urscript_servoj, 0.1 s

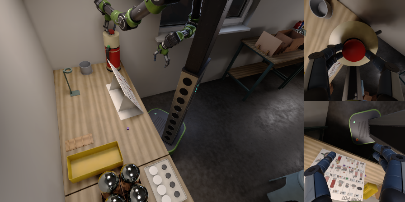R joints -87 -31 129 -41 -97 -94, 164 -46 297, 0 0 -100, -100 9 0, 92, tips 0 -55 146, 12 54 147, -12 54 147. L joints -20 44 52 39 -88 103, 668 -62 385, 0 0 -100, -14 -99 0, 50, tips 0 34 145, 12 -33 147, -12 -34 146. Torso joints 831. Base. Camera -263 962 1041, 27 -61 -74, -85 -51 11
servoj([-1.5156, -0.5454, 2.2495, -0.7087, -1.6939, -1.6334]) # right
rq_move(70) # right
set_thumb([0.000, -0.055, 0.146]) # right
set_index([0.012, 0.054, 0.147]) # right
set_middle([-0.012, 0.054, 0.147]) # right
servoj([-0.3420, 0.7691, 0.9118, 0.6826, -1.5275, 1.7914]) # left
rq_move(154) # left
set_thumb([0.000, 0.034, 0.145]) # left
set_index([0.012, -0.033, 0.147]) # left
set_middle([-0.012, -0.034, 0.146]) # left
set_torso([0.831])
set_base([0.000, 0.000, 0.0000])

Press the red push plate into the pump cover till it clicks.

rq_move(69) # right
set_index([0.012, 0.054, 0.146]) # right
servoj([-0.3419, 0.7692, 0.8900, 0.6834, -1.5105, 1.7773]) # left
rq_move(183) # left
set_thumb([0.000, 0.023, 0.143]) # left
set_index([0.012, -0.024, 0.146]) # left
set_middle([-0.012, -0.025, 0.145]) # left
